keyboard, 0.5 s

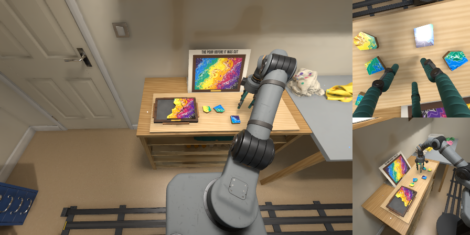R 432 725 616, 0 100 -1, -84 -1 -54, 64. Base. Camera 813, 0 82 58, 100 0 0

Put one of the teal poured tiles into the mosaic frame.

> d102 f13 s12 e16
